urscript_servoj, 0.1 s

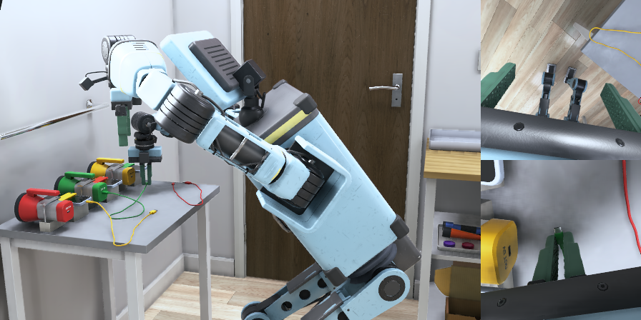R joints 141 80 -102 105 -88 91 -61, 470 -478 41, 0 -1 -100, -100 8 -1, 9. L joints 163 23 -88 82 -58 109 -114, 491 106 322, 0 0 -100, 0 -100 0, 110. Torso joints 242. Base. Camera 381 1585 621, -11 -96 -24, -99 12 -1
servoj([2.4528, 1.3983, -1.7786, 1.8303, -1.5398, 1.5882, -1.0635]) # right
rq_move(235) # right
servoj([2.8372, 0.4030, -1.5318, 1.4394, -1.0171, 1.9044, -1.9974]) # left
rq_move(0) # left
set_torso([0.242])
set_base([0.000, 0.000, 0.0000])

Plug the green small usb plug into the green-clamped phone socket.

servoj([2.4664, 1.4067, -1.7692, 1.8265, -1.5405, 1.6149, -1.2327]) # right
rq_move(255) # right
servoj([2.8288, 0.4059, -1.5352, 1.4475, -1.0204, 1.8969, -1.9962]) # left
set_torso([0.246])
set_base([0.000, 0.000, 0.0002])
